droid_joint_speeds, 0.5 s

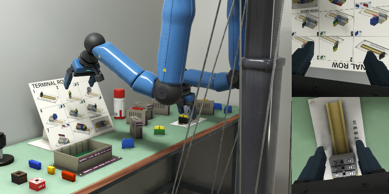R joints 10 -12 104 -20 -89 -101, 358 -342 35, 0 -34 -94, -100 -1 0, 57. L joints 9 -1 125 19 -86 -24, 532 215 248, 63 -23 -74, 34 94 0, 94. Torso joints 677. Base. Camera -564 1248 490, 59 -79 -20, -80 -60 0

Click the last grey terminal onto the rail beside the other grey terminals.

[0.00, 0.00, 0.04, 0.00, -0.04, -0.02, 0.34, 0.00, 0.00, 0.00, 0.00, 0.00, 0.00, 0.00, 0.000, 0.000, 0.000, 0.000]
